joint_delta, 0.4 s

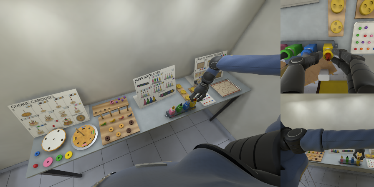R joints 97 79 -124 106 -64 -4 -157, 559 -624 121, -3 1 -100, 4 -100 -1, 25, tips 0 -24 177, 15 23 178, -15 24 178. Torso joints 874. Base. Head -15 50. Camera 138 -21 885, 61 -16 -77, -26 -97 0

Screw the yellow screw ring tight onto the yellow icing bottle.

R475506530495502504766485t500513496i500491497m500489497 B500500500 E501500
